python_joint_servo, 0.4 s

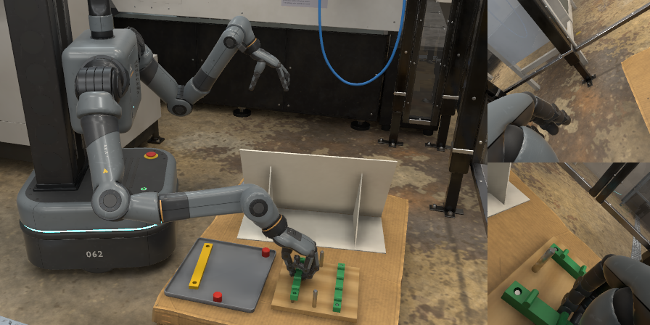R joints 2 34 -1 94 19 -57 21, 565 -456 187, 3 -4 -100, 97 -24 4, 12, tips 17 30 123, 25 59 124, 6 58 124, -13 42 57. L joints 28 22 -7 124 18 -111 25, 553 222 457, 0 0 -100, -100 0 0, 96, tips 17 13 122, 29 -106 123, 6 -107 125, -18 -107 121. Torso joints 57. Base. Camera 346 -1506 1000, 6 90 -43, 100 -7 1
right.servo_j([0.031, 0.592, -0.020, 1.636, 0.337, -1.002, 0.359])
right.gripper.move(0.012)
right.move_thumb(0.017, 0.030, 0.123)
right.move_index(0.025, 0.059, 0.124)
right.move_middle(0.006, 0.058, 0.124)
right.move_ring(-0.013, 0.042, 0.057)
left.servo_j([0.494, 0.383, -0.117, 2.161, 0.318, -1.930, 0.435])
left.gripper.move(0.096)
left.move_thumb(0.017, 0.013, 0.122)
left.move_index(0.029, -0.106, 0.123)
left.move_middle(0.006, -0.107, 0.125)
left.move_ring(-0.018, -0.107, 0.121)
torso.move(0.057)
base.move(0.000, 0.000, 0.000)

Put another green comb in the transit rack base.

right.servo_j([0.029, 0.594, -0.015, 1.647, 0.338, -1.018, 0.364])
right.gripper.move(0.000)
right.move_thumb(0.021, 0.062, 0.110)
right.move_index(0.024, 0.043, 0.118)
right.move_middle(0.006, 0.042, 0.116)
right.move_ring(-0.013, 0.041, 0.058)
left.servo_j([0.496, 0.383, -0.117, 2.161, 0.318, -1.931, 0.435])
